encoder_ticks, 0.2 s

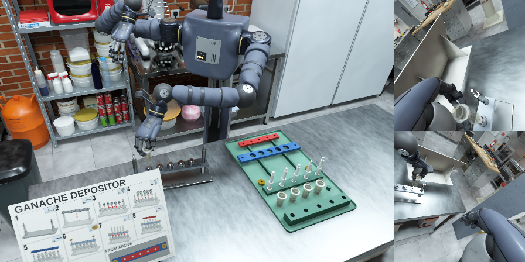R joints 87 73 -44 137 -92 103 -120, 380 -271 402, 0 0 -100, 100 0 0, 96, tips 15 -12 123, 21 106 124, 4 106 125, -13 107 122, -28 104 102. L joints 74 9 -72 72 41 -76 53, 664 -21 187, -1 0 -100, -99 12 1, 28, tips 15 -24 124, 24 -67 125, 6 -68 126, -10 -43 56, -22 -42 51. Torso joints 830. Base. Camera 1364 475 914, -74 -31 -60, -40 92 2
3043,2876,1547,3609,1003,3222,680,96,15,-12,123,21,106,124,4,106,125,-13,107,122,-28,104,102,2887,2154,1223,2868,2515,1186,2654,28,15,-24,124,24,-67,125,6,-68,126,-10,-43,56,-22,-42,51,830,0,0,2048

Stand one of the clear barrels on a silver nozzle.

3042,2879,1548,3610,1004,3220,678,96,15,-12,123,21,106,124,4,106,125,-13,107,122,-28,104,102,2873,2157,1219,2870,2501,1199,2661,13,15,-36,122,23,-62,124,6,-62,123,-10,-43,55,-21,-42,51,830,0,0,2048
